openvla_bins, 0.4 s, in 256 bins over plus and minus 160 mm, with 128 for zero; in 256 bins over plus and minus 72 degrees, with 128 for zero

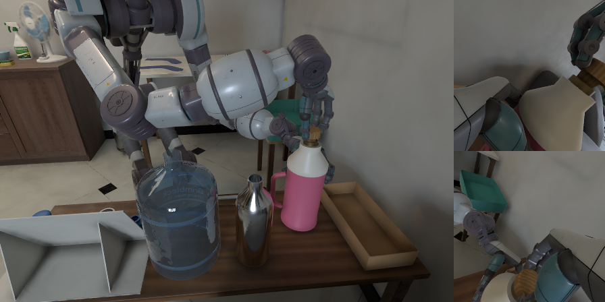R 255 -64 789, 3 87 50, 71 -37 60, 42, tips 20 21 154, 32 84 155, 6 83 154. L 265 74 876, -30 74 -60, -94 -13 30, 112, tips 24 11 153, 31 -122 156, 7 -119 154. Camera 696, -2 -87 -50

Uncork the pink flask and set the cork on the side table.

128 124 125 128 128 128 58 128 128 128 128 128 128 128 128 128 128 127 128 128 128 128 208 127 129 128 128 128 128 128 128 128
